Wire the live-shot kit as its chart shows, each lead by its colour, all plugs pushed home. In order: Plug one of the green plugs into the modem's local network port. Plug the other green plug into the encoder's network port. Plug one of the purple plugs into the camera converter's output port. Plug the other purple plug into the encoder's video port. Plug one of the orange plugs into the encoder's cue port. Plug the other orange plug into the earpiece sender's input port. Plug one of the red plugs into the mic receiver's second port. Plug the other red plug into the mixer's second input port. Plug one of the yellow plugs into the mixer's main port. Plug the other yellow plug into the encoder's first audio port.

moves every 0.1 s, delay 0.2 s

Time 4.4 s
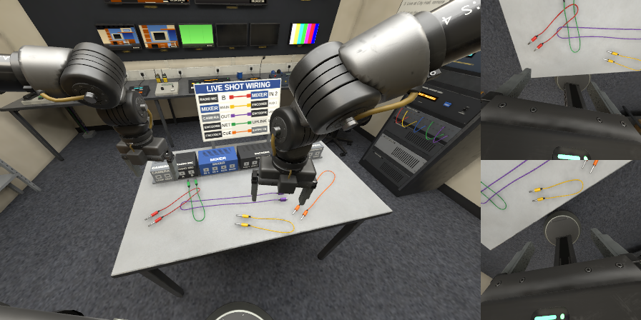C542 R524590311500600500600500491110e575485294 L435593335500600500600500491110e382512307

hold
R500498500 L500498500
R500492500e500493500 L500492500e500493500
R500485500e500484500 L500485500e500484500
R500478499e500478500 L500477500e500478500
R500473499e501475498 L500473499e500475499
R500472499e501475498 L500473499e500475499
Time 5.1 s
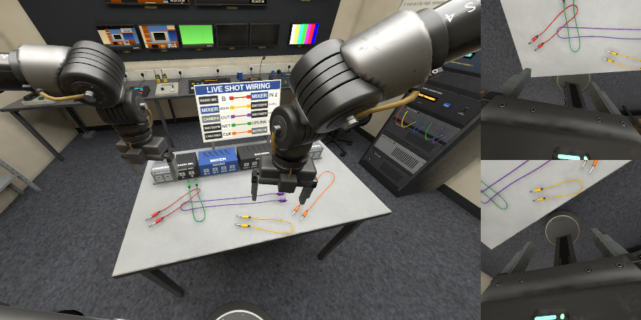C542 R524589311500600500600500491110e575484293 L435593335500600500600500492110e382511307

R500474500e501476499 L500474500e500476499
R500477500e500477500 L500477500e500477500
R500478500e500477500 L500477500e500477500
R500477500e500477500 L500477500e500477500
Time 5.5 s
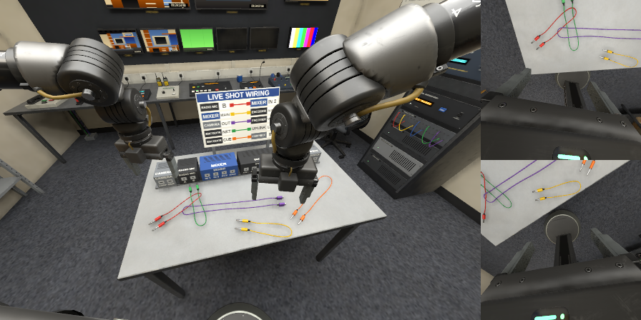C542 R524588311500600500600500491110e576483293 L435591335500600500600500492110e382510307

R500478500e500477500 L501477500e500478500
R500478500e500478500 L501478500e500478500
R501479500e500479500 L500479499e500479500
R500482500e499481502 L500483500e500481501
